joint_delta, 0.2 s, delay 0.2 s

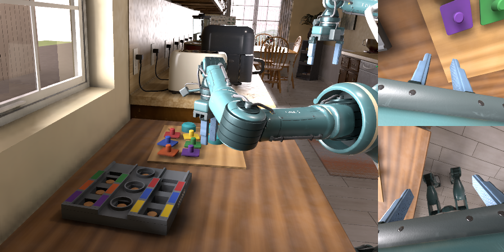R joints 146 12 -116 75 -35 98 -127, 414 -47 298, 0 0 -100, 0 -100 0, 110. L joints 75 99 -58 116 99 -104 50, 303 464 86, 0 1 -100, 52 -85 0, 37. Torso joints 245. Base. Camera -530 900 416, 87 -39 -30, -39 -92 4

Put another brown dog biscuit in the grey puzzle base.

L513296517464455446580500 B500500500
